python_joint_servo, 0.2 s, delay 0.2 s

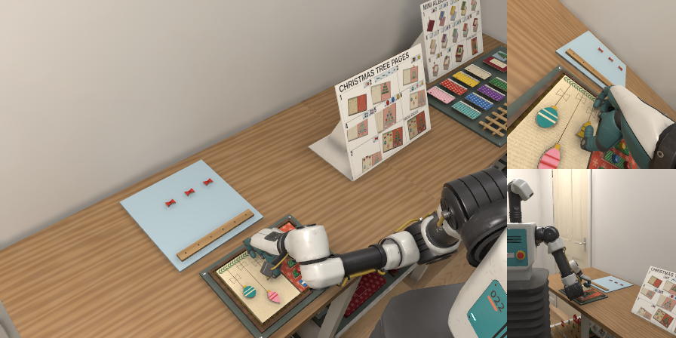R joints -21 23 124 -14 -86 70, 298 -388 22, 0 0 -100, 52 -86 0, 24, tips 16 20 106, 17 75 108, 6 43 74, -10 40 66, -22 39 59. Torso joints 365. Base. Camera 530 229 1008, -20 -68 -71, -98 19 9
arm.servo_j([-0.367, 0.395, 2.162, -0.242, -1.506, 1.215])
arm.gripper.move(0.024)
arm.move_thumb(0.016, 0.020, 0.106)
arm.move_index(0.017, 0.075, 0.108)
arm.move_middle(0.006, 0.043, 0.074)
arm.move_ring(-0.010, 0.040, 0.066)
arm.move_little(-0.022, 0.039, 0.059)
torso.move(0.365)
base.move(0.000, 0.000, 0.000)

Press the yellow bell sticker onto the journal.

arm.servo_j([-0.364, 0.410, 2.183, -0.231, -1.532, 1.217])
arm.gripper.move(0.021)
arm.move_thumb(0.017, 0.025, 0.107)
arm.move_index(0.017, 0.069, 0.108)
arm.move_middle(0.006, 0.044, 0.074)
arm.move_ring(-0.010, 0.040, 0.065)
arm.move_little(-0.021, 0.039, 0.059)
